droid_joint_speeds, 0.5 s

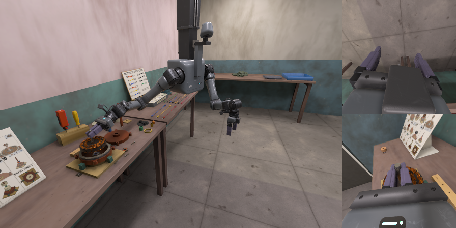R joints -46 21 79 107 -14 -42 -122, 60 -882 970, 17 -93 -31, -98 -18 0, 14. L joints 24 -10 -41 89 21 -115 26, 462 -43 796, 0 0 -100, 7 -100 0, 94. Torso joints 337. Base. Camera 884 -1095 1374, -66 65 -38, 71 70 -3

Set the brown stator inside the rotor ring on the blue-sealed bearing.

[0.01, -0.02, -0.05, -0.02, 0.04, 0.02, -0.01, 1.00, 0.00, 0.00, 0.00, 0.00, 0.00, 0.00, 0.00, 0.00, 0.000, 0.000, 0.000, 0.000]
